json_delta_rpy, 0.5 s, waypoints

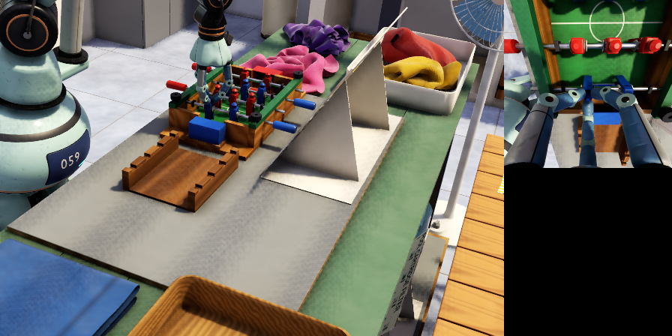R 268 242 100, 0 0 -100, 87 -49 -1, 10, tips 0 -13 146, 12 7 146, -11 6 146. Base. Camera 885 -962 726, -32 79 -52, 91 41 6

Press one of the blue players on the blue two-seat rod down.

{"arm": {"position": {"x": -0.1, "y": 2.4, "z": 0.5}, "grip": 0.00, "thumb": {"thumb_x": 0.0, "thumb_y": 5.0, "thumb_z": -2.5}, "index": {"index_x": -7.4, "index_y": -4.8, "index_z": -4.2}, "middle": {"middle_x": 6.1, "middle_y": -3.6, "middle_z": -3.4}}}
